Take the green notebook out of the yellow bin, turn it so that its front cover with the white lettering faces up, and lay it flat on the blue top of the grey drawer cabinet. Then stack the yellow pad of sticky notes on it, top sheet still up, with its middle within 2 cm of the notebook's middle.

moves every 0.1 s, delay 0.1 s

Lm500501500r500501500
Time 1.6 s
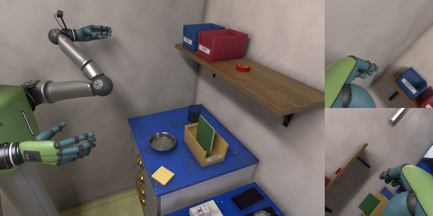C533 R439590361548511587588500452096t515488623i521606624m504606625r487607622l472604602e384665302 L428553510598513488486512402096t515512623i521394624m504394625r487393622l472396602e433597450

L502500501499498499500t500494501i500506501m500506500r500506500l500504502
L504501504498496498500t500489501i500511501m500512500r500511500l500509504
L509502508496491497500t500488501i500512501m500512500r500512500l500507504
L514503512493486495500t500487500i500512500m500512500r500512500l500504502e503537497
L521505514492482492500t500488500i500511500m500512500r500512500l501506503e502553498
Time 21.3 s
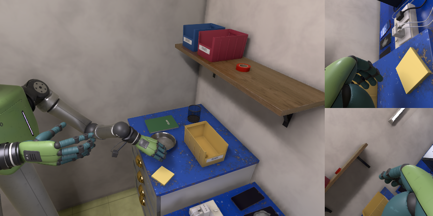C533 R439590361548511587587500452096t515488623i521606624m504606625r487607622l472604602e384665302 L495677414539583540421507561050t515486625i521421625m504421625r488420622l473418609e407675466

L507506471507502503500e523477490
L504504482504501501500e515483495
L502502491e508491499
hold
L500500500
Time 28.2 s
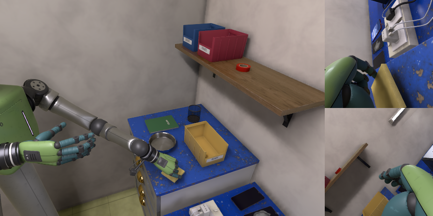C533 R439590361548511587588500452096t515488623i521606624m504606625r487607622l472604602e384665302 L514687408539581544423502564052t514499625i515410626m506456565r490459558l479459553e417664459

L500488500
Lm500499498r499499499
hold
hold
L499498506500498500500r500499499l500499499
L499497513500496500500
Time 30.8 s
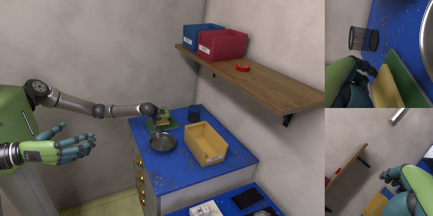C533 R439590361548511587588500452096t515488623i521606624m504606625r487607622l472604602e384665302 L500684506483581556405502469052t513499624i516410626m506455563r490457556l478458551e406663497

L499521510500497500500
L499517503
L500511500t500481500
L500506499
hold
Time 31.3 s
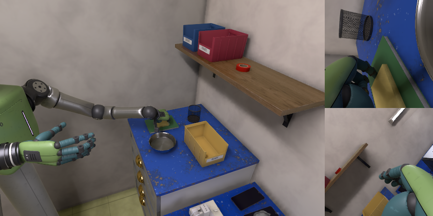C533 R438590361548511587587500452096t515488623i521606624m504606625r487607622l472604602e384665302 L500692510481581556406502465052t513500624i515410626m506455563r490457556l478458551e405665497

hold
L499502500t503485501i501513500
L500500500t501495500i500505500
Lt500501500i500499500
L500500500t500502500i500499500
L499497500t500502500i500499500
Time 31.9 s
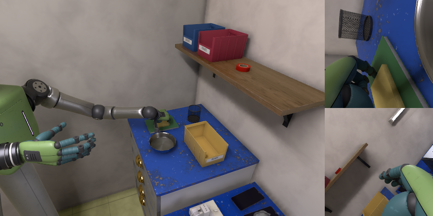C533 R439590361548511587588500452096t515488623i521606624m504606625r487607622l472604602e384665302 L499692510481581556406502465056t512502624i515408625m506455563r490457556l478458551e405665497

L500494500t500502500i500498500
L500488500t500505500i500494500m500500502r500501501l500501501e502495504
L500482500t501509499i500488499m500501506r500500503l501503503e503493505
L500475500t502507499i500490498r500500504l501503504e505491504
L501469500t502504499m500500506r500501503l501501505
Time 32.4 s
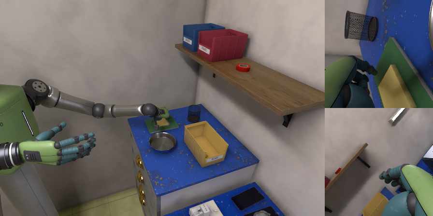C533 R439590361548511587588500452096t515488623i521606624m504606625r487607622l472604602e384665302 L499684510481581556406502466070t513511623i514397624m506456568r490457559l479461554e406662499

L500464500i501498500m500500506r500503504l500500503
L500460500i501499500r500502504l500500502
L500462500t501500500r500501505l500500502
L500467500m500500501r500500502
L500476501r500500502l500500502
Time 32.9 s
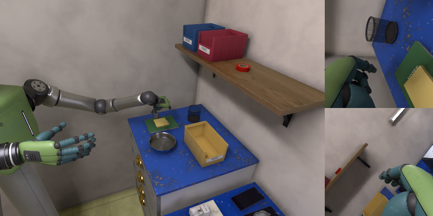C533 R439590361548511587588500452096t515488623i521606624m504606625r487607622l472604602e384665302 L499665510481581556406502466072t515512623i515395624m506456574r490460565l478461558e411656500

L500486501
L500494500
hold
hold
L500500500
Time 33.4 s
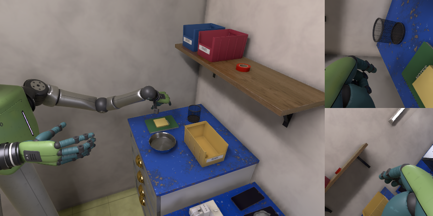C533 R439590361548511587588500452096t515488623i521606624m504606625r487607622l472604602e384665302 L499661510481581556406502466072t515512623i515395624m506456574r490460566l478461559e412654500

hold
hold
hold
hold
hold
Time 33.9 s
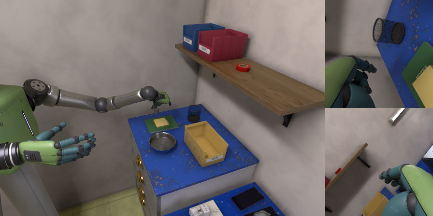C533 R439590361548511587588500452096t515488623i521606624m504606625r487607622l472604602e384665302 L499661510481581556406502466072t515512623i515395624m506456574r490460566l478461559e412654500

done
